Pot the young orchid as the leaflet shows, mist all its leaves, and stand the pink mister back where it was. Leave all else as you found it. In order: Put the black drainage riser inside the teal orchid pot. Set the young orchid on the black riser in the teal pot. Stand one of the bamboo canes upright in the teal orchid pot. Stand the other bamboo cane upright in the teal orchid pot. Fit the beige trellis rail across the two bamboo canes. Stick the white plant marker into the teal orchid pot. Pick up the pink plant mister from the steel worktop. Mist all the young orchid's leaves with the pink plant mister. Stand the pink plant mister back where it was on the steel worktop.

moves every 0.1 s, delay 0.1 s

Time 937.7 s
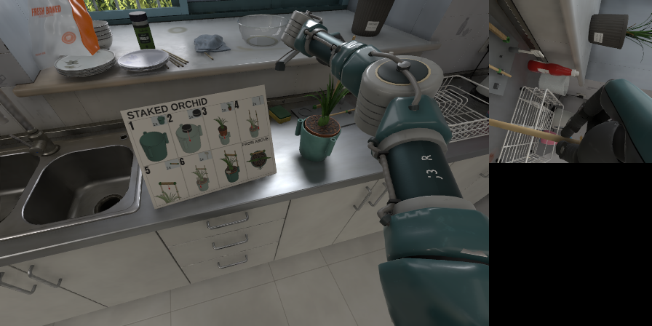C547 R576571418580559485522495597000t515537625i516555626m506544566r490542559l479541553e556542321 E485546

R499504497
R499503497
hold
R499499498
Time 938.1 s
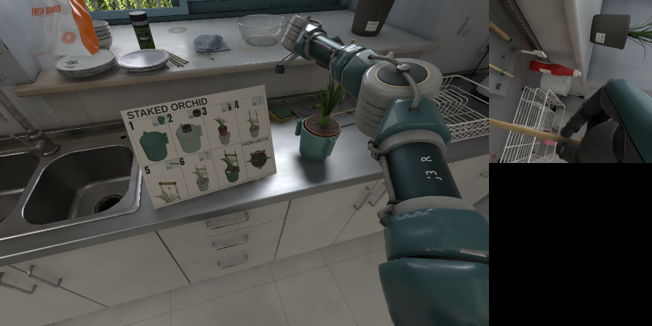C547 R576572418580559485522495597000t515537625i516555626m506544566r490542559l479541553e556543321 E485546

hold
hold
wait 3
R499498498
hold
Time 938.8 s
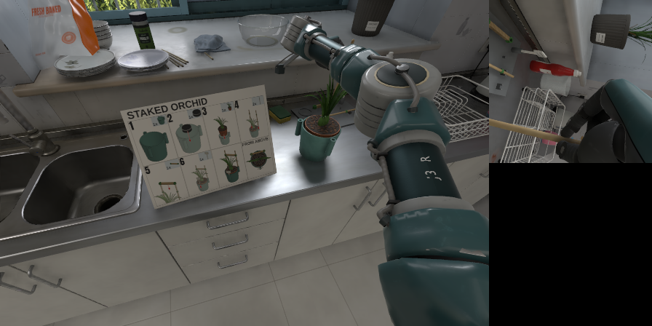C547 R576572418580559485522495597000t515537625i516555626m506544566r490542559l479541553e556543321 E485546

hold
hold
R499501497
R499505497
R499509498
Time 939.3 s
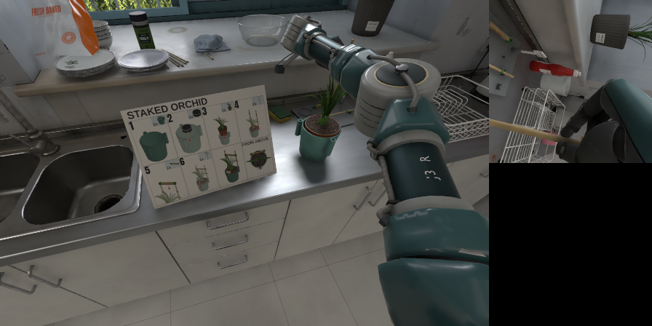C547 R576573418580559485522495597000t515537625i516555626m506544566r490542559l479541553e556543321 E485546

R499512498
R499515498
R499516497
R499515497
